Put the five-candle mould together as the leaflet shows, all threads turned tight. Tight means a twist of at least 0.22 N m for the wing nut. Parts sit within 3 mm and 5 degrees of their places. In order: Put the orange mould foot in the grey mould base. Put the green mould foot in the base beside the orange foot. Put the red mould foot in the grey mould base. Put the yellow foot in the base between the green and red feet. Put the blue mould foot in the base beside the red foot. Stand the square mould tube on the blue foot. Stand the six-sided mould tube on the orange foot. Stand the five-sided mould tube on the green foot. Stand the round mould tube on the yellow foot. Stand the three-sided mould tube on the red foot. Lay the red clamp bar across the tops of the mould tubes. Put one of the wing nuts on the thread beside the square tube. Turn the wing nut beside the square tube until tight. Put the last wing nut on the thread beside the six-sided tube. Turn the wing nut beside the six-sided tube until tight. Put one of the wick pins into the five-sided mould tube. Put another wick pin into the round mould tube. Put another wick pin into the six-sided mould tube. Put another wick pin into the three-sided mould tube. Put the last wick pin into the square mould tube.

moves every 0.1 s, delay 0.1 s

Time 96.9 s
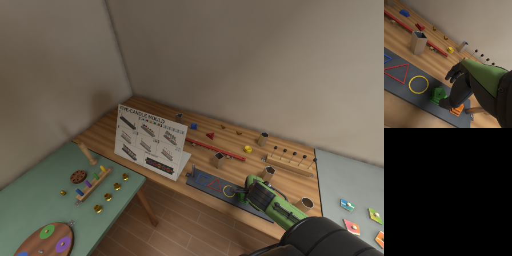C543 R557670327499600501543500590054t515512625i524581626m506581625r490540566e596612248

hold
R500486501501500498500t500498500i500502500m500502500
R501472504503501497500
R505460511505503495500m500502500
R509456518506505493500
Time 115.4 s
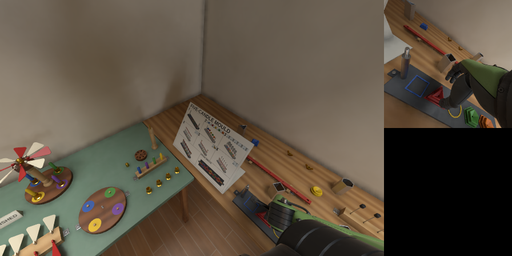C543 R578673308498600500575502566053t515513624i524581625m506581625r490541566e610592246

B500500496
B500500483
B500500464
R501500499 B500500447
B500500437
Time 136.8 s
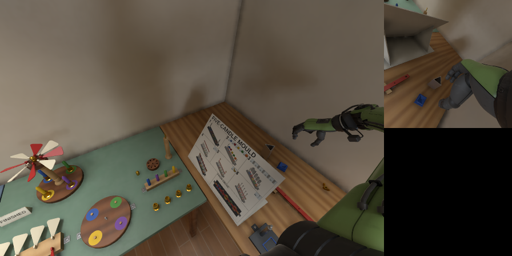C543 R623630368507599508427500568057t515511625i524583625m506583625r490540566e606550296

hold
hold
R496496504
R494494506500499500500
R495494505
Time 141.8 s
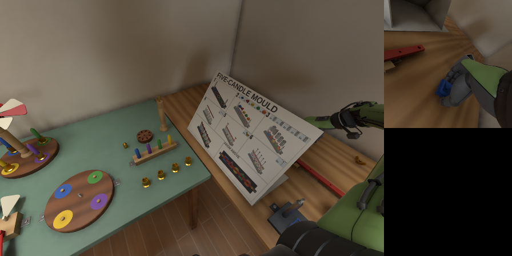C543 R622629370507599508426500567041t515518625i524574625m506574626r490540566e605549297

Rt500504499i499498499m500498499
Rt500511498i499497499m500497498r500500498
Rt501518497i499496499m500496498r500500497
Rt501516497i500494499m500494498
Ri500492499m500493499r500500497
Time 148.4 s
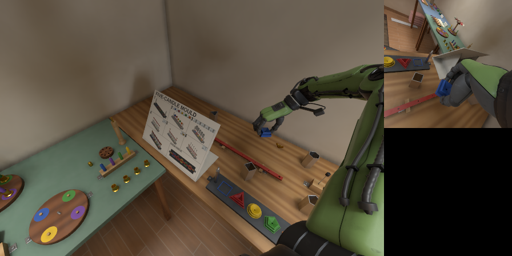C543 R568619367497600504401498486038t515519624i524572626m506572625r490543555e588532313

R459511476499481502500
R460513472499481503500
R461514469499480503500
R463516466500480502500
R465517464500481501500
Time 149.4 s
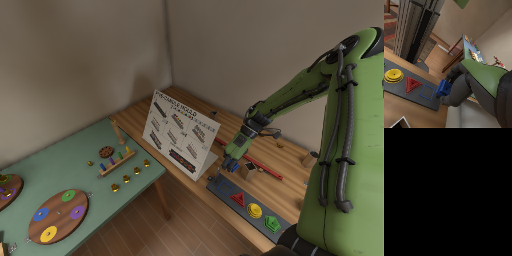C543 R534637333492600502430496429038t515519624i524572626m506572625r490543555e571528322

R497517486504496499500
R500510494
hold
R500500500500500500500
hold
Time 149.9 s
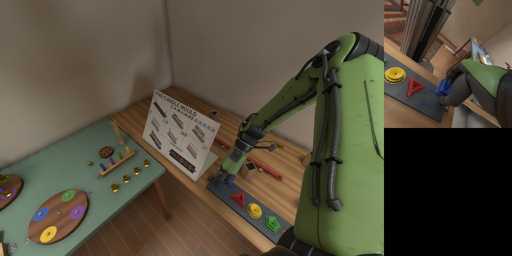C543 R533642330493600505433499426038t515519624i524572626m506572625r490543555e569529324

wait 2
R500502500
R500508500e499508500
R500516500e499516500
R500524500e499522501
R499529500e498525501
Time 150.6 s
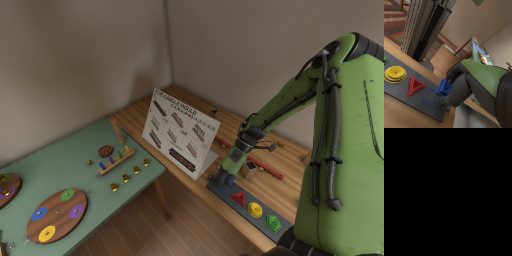C543 R534642330493600505433499426038t515519624i524572626m506572625r490543555e569531324

R499529500e498525501
R499526501e499524501
R498523501e499522500
R498518501e500521499
R498510501
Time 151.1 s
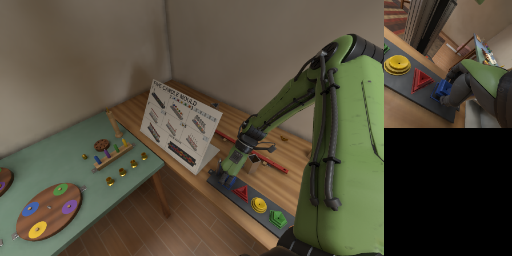C543 R534643329494600505433500426038t515519624i524572626m506572625r490543555e569531324

hold
hold
hold
hold
hold
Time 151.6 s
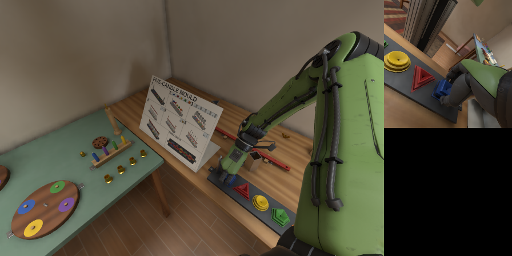C543 R533642330493600505433499426038t515519624i524572626m506572625r490543555e569529324

R500503500
R500507500e499507501
R500510500e499509501
R500507500
hold
hold
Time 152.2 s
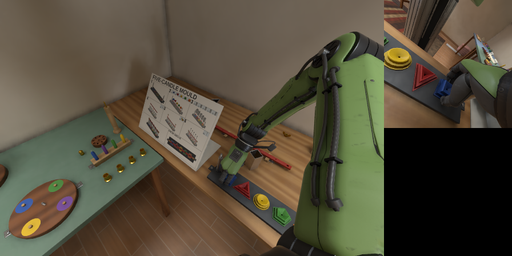C543 R533642330493600505433499426038t515519624i524572625m506572625r490543555e569529324

Rt501509499i500495499m500496500
Rt500502500i500499500m500499500
Rt500499500i500501500m500501500
Rt500498500i500503500m500503500
Rt500497500i500504500m500504500
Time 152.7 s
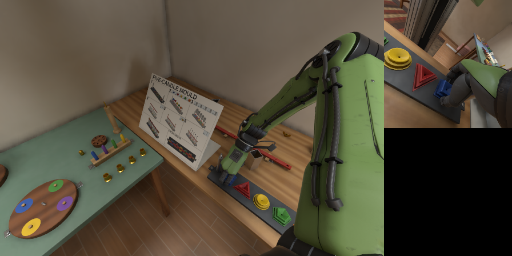C543 R533642330493600505433499426042t515517625i524573625m506573625r490543555e569529324

Rt500496500i500507500m500506500r500499501
Ri500507500r500498505
Rt500499500i500504500r500497506
Ri500501500r500498507
Rm501501501r500499506
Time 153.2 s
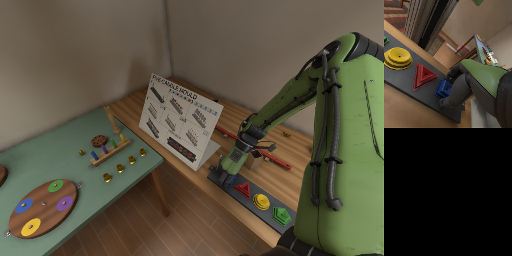C543 R533642330493600505433499426051t514513625i524581625m506579625r490541560e569529324

Ri500499500
hold
Rr500500501
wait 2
R500499500
R500495500e499495500
R500487500e499487500
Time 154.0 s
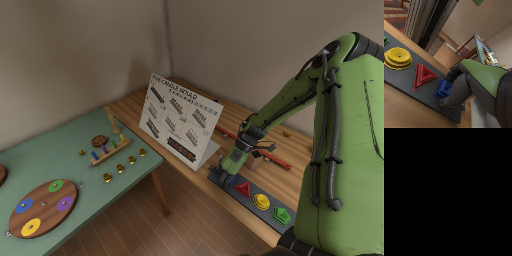C543 R533642330493600505433499426051t514514625i524580625m507580626r490540566e569529324

R500479500e499479500
R500473499e500475500
R500471499e500474499
R501473500e500475500
R501474500e500476500
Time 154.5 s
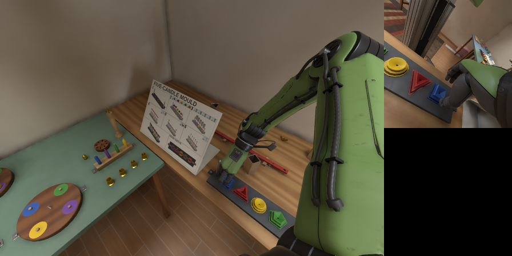C543 R533641330492600504433498426051t514514625i524580625m507580626r490540566e569527323

R501476499e500477500
R501476499e500477500
R501479499e499478501
R501485499e498482501
hold
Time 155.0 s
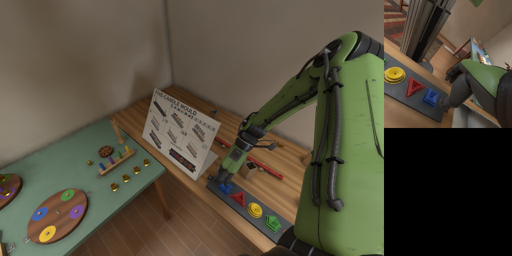C543 R533642330493600505433499426051t514514625i524580625m507580626r490540566e569529324

hold
hold
hold
R499499500
R501499502500501500500t501498500i500502500m500501500
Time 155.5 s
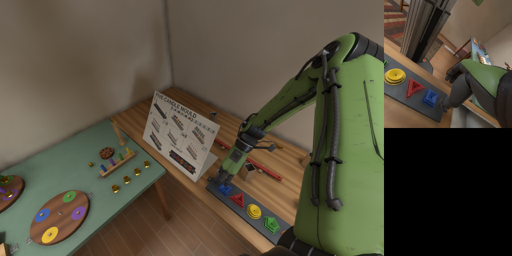C543 R533642330493600505433499426051t514514625i524580625m507580626r490540566e569529324

R508501508499505499500
R516502516499510499500i500501500
R525503522499515498500
R531503525498518498500
R536504525498519498500
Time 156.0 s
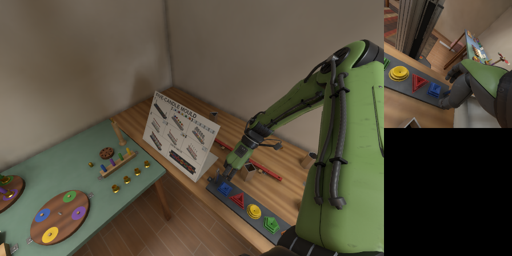C543 R543643338496600504420499441054t515512625i524581625m507581626r490540566e576533321

R537504523498518498500
R535502519498517498500
R531502514497515498500
R524501509498511498500
R517501506499508499500
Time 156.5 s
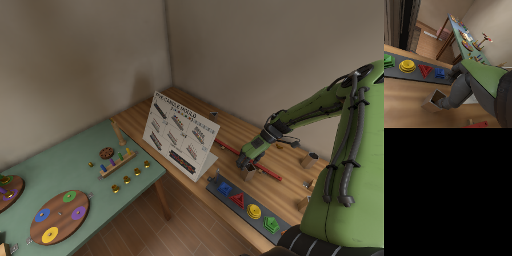C543 R560644346499600500406499465054t515512625i524581625m507581626r490540566e586539316

R508500503
hold
hold
hold
hold
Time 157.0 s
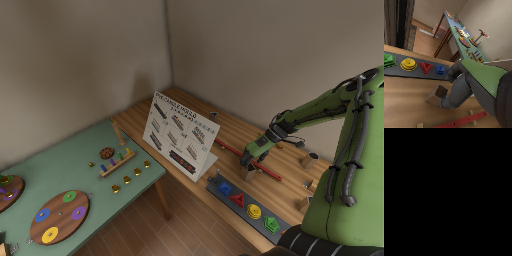C543 R562644347500600500405500468054t515512625i524581625m507581626r490540566e587540315

R500501500
R500506500e499506501
R500514500e499514501
R500521500e499521500
R500523501e499523500
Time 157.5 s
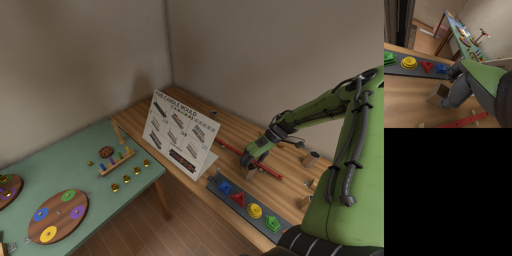C543 R562645347500600500405500468054t515512625i524581625m507581626r490540566e587540315

R500519501e499520500
R499511500e499511500
hold
hold
hold
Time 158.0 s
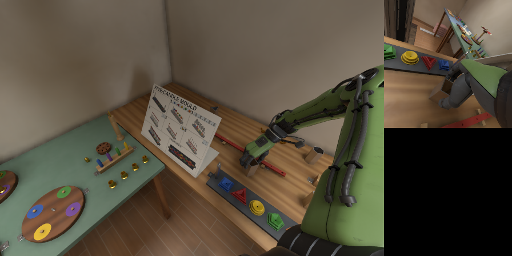C543 R562645347500600500405500468054t515512625i524581625m507581626r490540566e587540315

hold
Rt500505500i500495500m500494500
R500500500
Rt500505500i500495500m500494500
Rt500504500i500495500m500494500
Rt500504500i500495500m500494500
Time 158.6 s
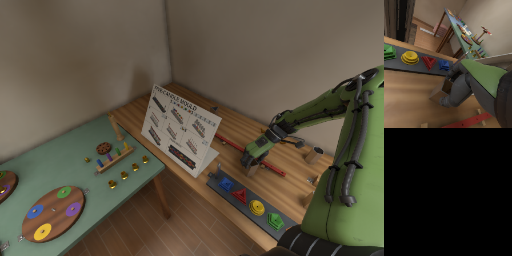C543 R562645347500600500405500468041t515518625i524574625m507573626r490540566e587540315

Rt500504500i500495500m500494500
Rt500501500i500495500m500499500
Rt499500500i500494500
Rt500505499i500498499m500496498
Rt501514497i499496498m499492497r500501498
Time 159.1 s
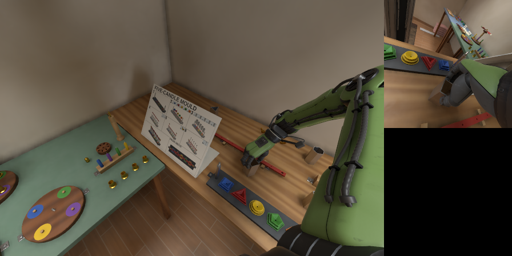C543 R562645347500600500405500468037t515518625i524570625m507570625r490540566e587540315

Rt502522495i499493498m499490497r500500497
Rt502522495i499491498m499490497
Ri499490498m500489497r500500497
Rr500500497
hold
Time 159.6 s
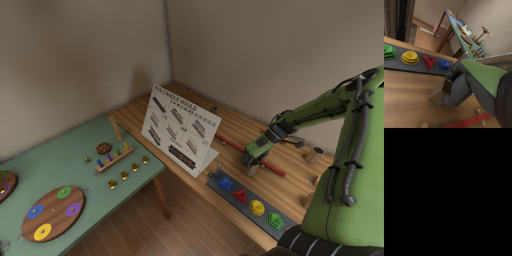C543 R562645347500600500405500468035t516520624i524570625m507570625r490540561e587540315

Rr500500497
hold
R500499500
R500494500r500501498e499494501
R500487500e499486501
R499481500e499480501
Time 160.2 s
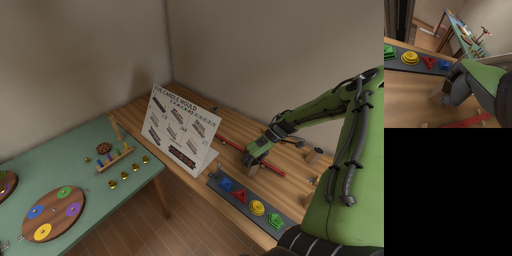C543 R562644347500600500405500468035t516520624i524570625m507570626r490541558e587539315

R499481499r500501499e500481500
R500487499e500487500
hold
Rr500501499
hold
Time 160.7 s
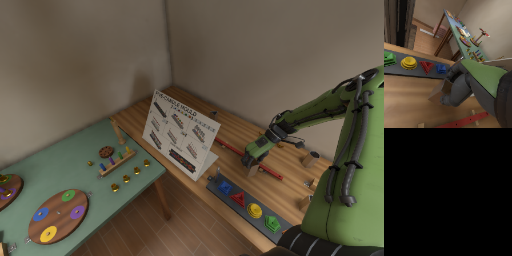C543 R562645347500600500405500468035t516520624i524570625m507570626r490542556e587540315

hold
hold
R494490500498497501500
R487482500496493503500
R476479497496488503500
R468481492497485503500
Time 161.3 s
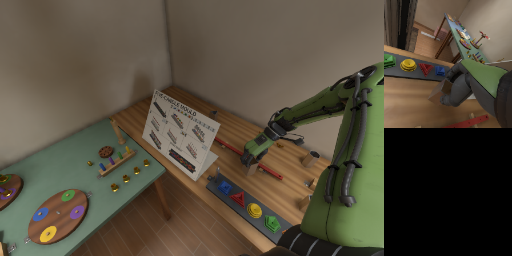C543 R557639347497600496408496460035t516520624i524570625m507570626r490543556e583537317

R464485486498483502500
R464490482499483502500
R465497478501483501500
R467502476502483501500
R473508475503484500500
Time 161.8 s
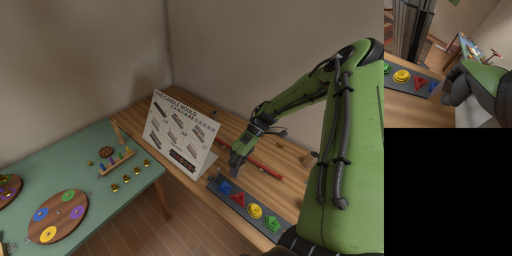C543 R541635338496600494423493437035t516520624i524570625m507570626r490543556e570529323

R479512476504487499500
R487514482504492499500
R494513488504495499500
R498508494503498500500
R500503498
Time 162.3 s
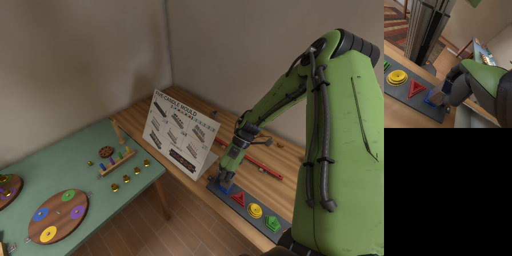C543 R533642329499600501435500424035t516520624i524570625m507570626r490543556e563529326

hold
hold
R500500500
R500504500e500504500
R499510500e500510500
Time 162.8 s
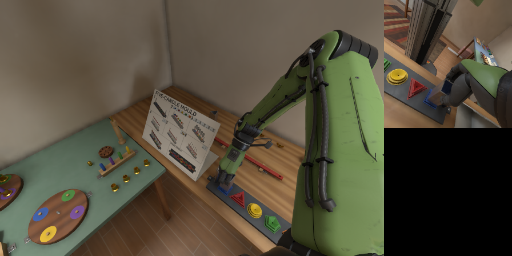C543 R533642329498600501435500424035t516520624i524570625m507570626r490543556e564529326

R499513500e499513500
R499509500e499509500
hold
hold
hold
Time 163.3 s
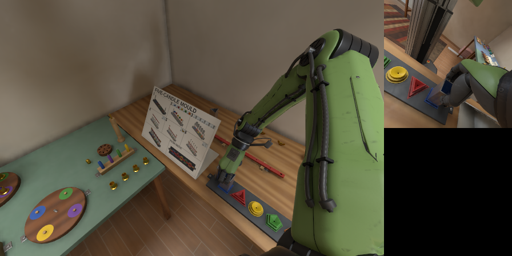C543 R533642329498600501435500424035t516520624i524570625m507569625r490543556e564528326

Rt500515498i499494499m499492498
Rt500504500i500498500m500498500
Rt500499500i500501500m500501500
Rt500498500i500502500m500502500
Rt500497500i500504500m500504500
Rt500496500i500505500m500505500
Ri500506500m500507500r500498505
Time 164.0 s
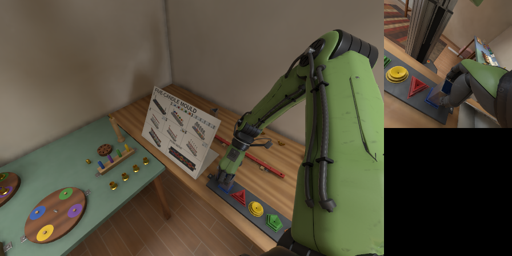C543 R533642329498600501435500424043t516516625i524574625m506574626r490543556e564529326

Rt500499500r500497506
Rt499501500r500498508
Rr500499506
hold
hold
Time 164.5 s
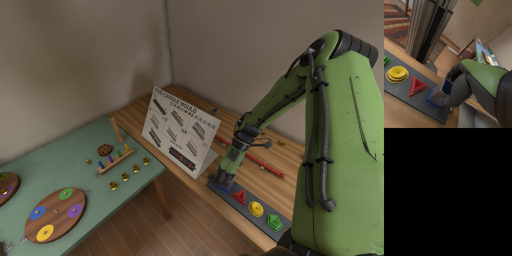C543 R533642329498600501435500424048t515515625i524578625m506579626r490540565e564529326

R500499500r500500501
R500494500e500494500
R500486500e500486500
R500479500e500479500
R500479500e500479500
R500484500e500484500
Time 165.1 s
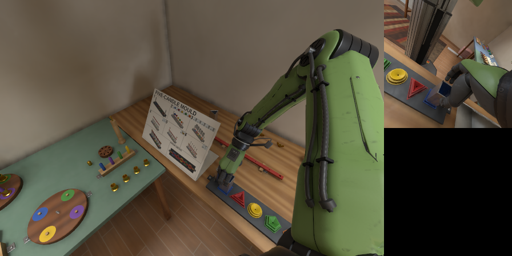C543 R533642329498600501435500424048t515515625i524578625m506579626r490540566e564527326

hold
hold
hold
hold
R500498501t500499500
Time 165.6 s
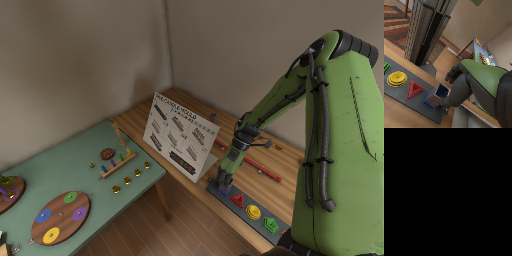C543 R533642329498600501435500424048t515515625i524578625m506579626r490540566e564529326

R502490507498503500500t500495500i500505500m500504500
R505483514496508499500
R510481522496513498500
R515483527497517497500i500501500
R519487529498519496500
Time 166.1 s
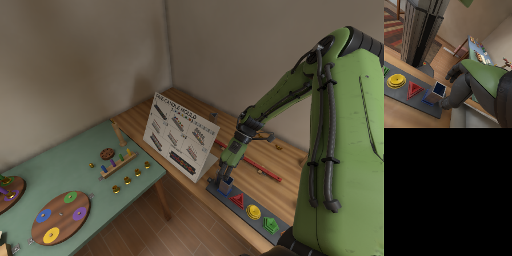C543 R536636336500600496426497433057t515511625i524583625m506582626r490540566e569527323

R521490529498519496500
R521492527499519496500
R522493526499519496500
R523495524499519496500
R525496523499519496500
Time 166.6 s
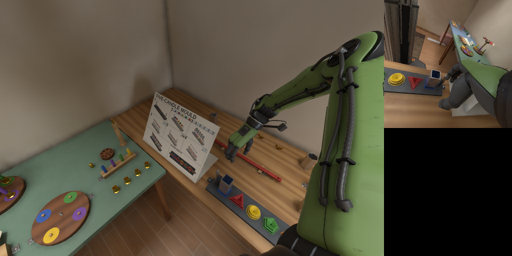C543 R547631350504600492407501462057t515511625i524583625m506583626r490540566e576529320

R526496522500519496500
R526497521500519497500
R527498520500520497500
R528498519500520497500
R529498517500519497500
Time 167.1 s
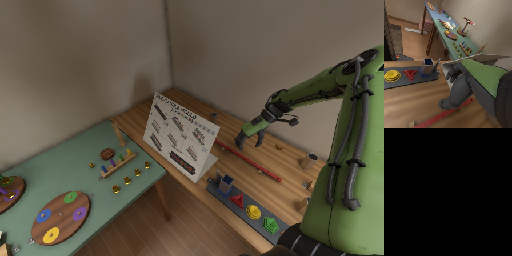C543 R561629361506599489400506497057t515511625i524583625m506583626r490540566e583533316

R529499515500519497500
R530500514500519497500
R531500513500520497500
R532501511500520498500
R532501510500519498500
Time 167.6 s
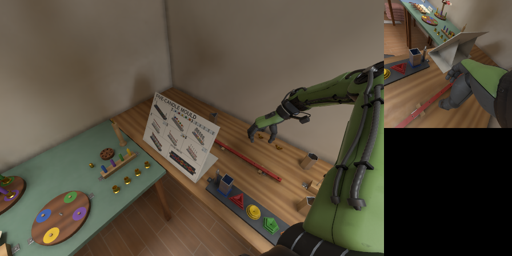C543 R577629368506599486406511531057t515511625i524583625m506583626r490540566e589537313

R532502509500519499500
R532502509500519499500
R533503507501520499500
R533502505501520498500
R534503503501520498500
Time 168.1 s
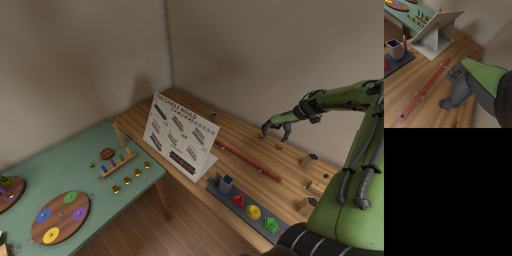C543 R595630372503599485425512565057t515511625i524583625m506583626r490540566e595542308

R534504502501519499500
R534506501501519500500
R534506500501519499500
R534506498501519499500
R534507497502520499500
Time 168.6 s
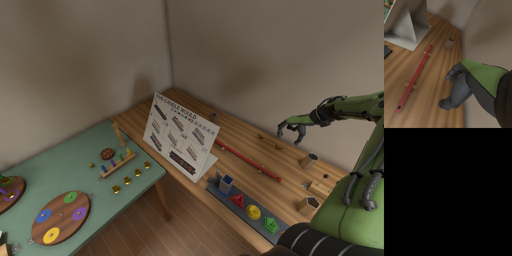C543 R613632372499599486451511586057t515511625i524583625m506583626r490540566e600546304

R534508495502520499500
R534508494503519499500
R533509493503519499500
R533511492503520499500
R532513490503520499500
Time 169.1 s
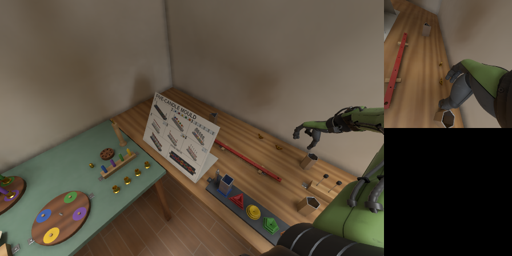C543 R630637369495600492484508598057t515511625i524583625m506583626r490540566e605551298

R530514489504519498500
R526516488504517497500
R521517489504514497500
R513516491503510497500
R506513494502507497500
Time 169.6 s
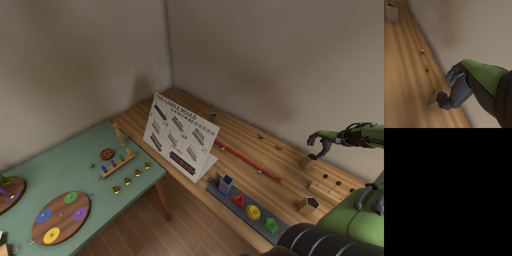C543 R642645364497600499511501599057t515511625i524583625m506583626r490540566e609556291

R501507497
R500503499500501499500
hold
hold
hold
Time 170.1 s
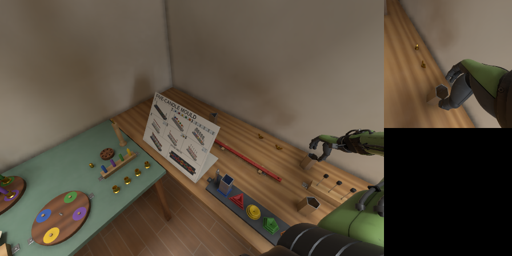C543 R643647363500600500515500599057t515511625i524583625m506583626r490540566e609556291

hold
R499501500
R499508500e500508500
R500517500e500516500
R501522500e500522500
R501520500e500520500
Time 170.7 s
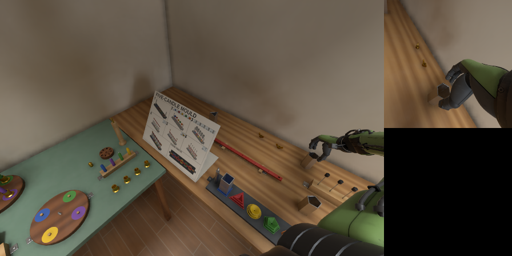C543 R643647363500600500515500599057t515511625i524583625m506583626r490540566e609556291

R500513500e500513500
hold
hold
hold
hold
